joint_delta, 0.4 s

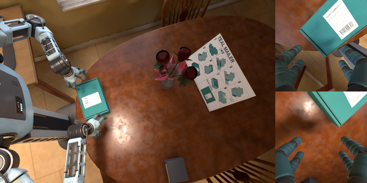R joints 67 69 -103 138 45 -66 33, 335 -189 927, 24 10 -97, 66 72 23, 80, tips 18 -48 131, 19 49 131, -19 48 131, -19 -48 131. L joints 37 42 -69 133 47 -100 126, 303 104 943, 6 -2 -100, -68 -74 -2, 80, tips 19 48 131, 19 -48 131, -19 -49 131, -19 48 131. Torso joints 803. Base. Camera 505 -310 1825, 11 24 -96, 93 -37 1

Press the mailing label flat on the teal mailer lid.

R630522559408803405001500t500500500i500500500m500500500r500501500 L548599533532616517314501t500500500i500500500m500500500r500500500 B500500500
